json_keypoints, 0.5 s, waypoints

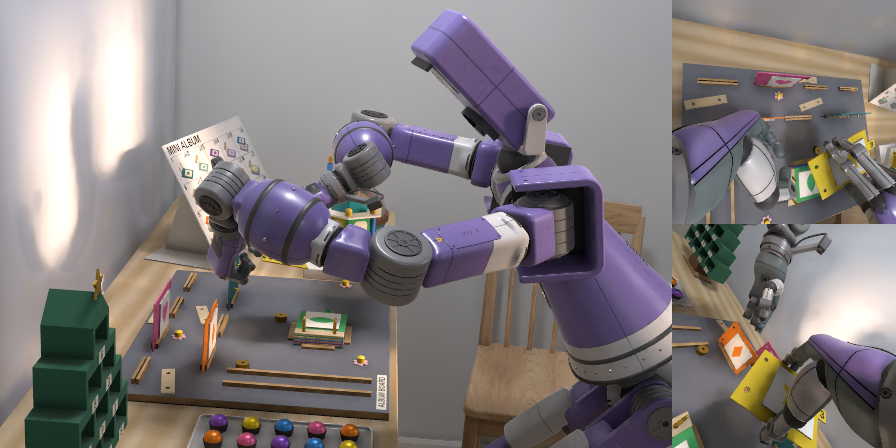R 534 68 177, 36 -6 -93, 83 47 29, 87, tips 15 -4 125, 23 100 126, 6 97 126, -10 43 56. L 559 179 188, -58 -68 -45, -63 3 77, 7, tips 18 -31 107, 18 -63 108, 7 -43 74, -10 -40 66. Base. Camera 365 1854 763, 4 -96 -28, -100 -5 6
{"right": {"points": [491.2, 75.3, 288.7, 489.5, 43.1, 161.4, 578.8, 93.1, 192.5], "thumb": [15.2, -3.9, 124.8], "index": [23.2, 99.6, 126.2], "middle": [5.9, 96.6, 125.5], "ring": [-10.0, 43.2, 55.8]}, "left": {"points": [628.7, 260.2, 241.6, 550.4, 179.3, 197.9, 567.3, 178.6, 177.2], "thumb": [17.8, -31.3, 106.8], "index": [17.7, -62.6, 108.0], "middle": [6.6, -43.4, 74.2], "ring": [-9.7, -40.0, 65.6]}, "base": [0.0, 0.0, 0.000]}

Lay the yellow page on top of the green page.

{"right": {"points": [452.4, 91.3, 250.3, 418.3, 67.8, 128.7, 509.5, 75.3, 136.4], "thumb": [14.9, 5.5, 125.9], "index": [23.2, 98.8, 126.1], "middle": [5.9, 89.4, 125.3], "ring": [-10.0, 42.3, 55.8]}, "left": {"points": [614.5, 250.4, 277.7, 538.2, 212.2, 192.3, 560.5, 203.8, 180.3], "thumb": [17.7, -31.4, 106.8], "index": [17.6, -62.8, 107.4], "middle": [6.5, -43.5, 74.4], "ring": [-9.8, -40.3, 65.3]}, "base": [-0.5, 0.0, 0.000]}
